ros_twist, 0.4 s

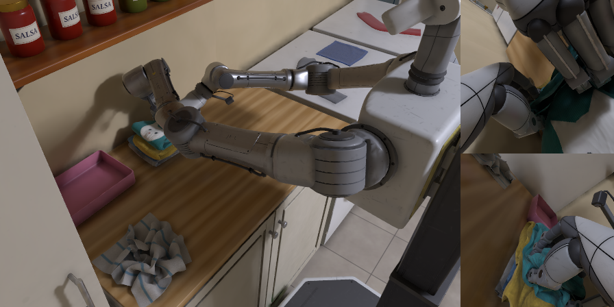R 723 102 71, 24 21 -95, 2 97 22, 18, tips 16 33 135, 25 68 135, 7 67 135, -11 68 131. L 835 99 70, 27 7 -96, 2 100 8, 18, tips 16 -33 134, 25 -67 135, 6 -67 135, -11 -67 131. Base. Camera -123 761 915, 51 -54 -67, -73 -68 0

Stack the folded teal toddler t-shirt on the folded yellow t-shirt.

right_twist: {linear: {x: -0.002, y: -0.010, z: -0.002}, angular: {x: 0.03, y: -0.02, z: -0.01}}
right_gripper: {position: 0.030}
right_thumb: {thumb_x: 0.000, thumb_y: -0.004, thumb_z: -0.002}
right_index: {index_x: 0.002, index_y: 0.015, index_z: -0.001}
right_middle: {middle_x: 0.000, middle_y: 0.014, middle_z: -0.001}
right_ring: {ring_x: 0.000, ring_y: 0.011, ring_z: 0.000}
left_twist: {linear: {x: -0.002, y: -0.010, z: -0.002}, angular: {x: 0.06, y: -0.02, z: 0.00}}
left_gripper: {position: 0.035}
left_thumb: {thumb_x: -0.003, thumb_y: 0.016, thumb_z: 0.000}
left_index: {index_x: -0.001, index_y: -0.018, index_z: 0.000}
left_middle: {middle_x: 0.000, middle_y: -0.011, middle_z: 0.000}
left_ring: {ring_x: 0.000, ring_y: -0.013, ring_z: 0.000}
cmd_vel: {linear: {x: 0.000, y: 0.000}, angular: {z: 0.000}}
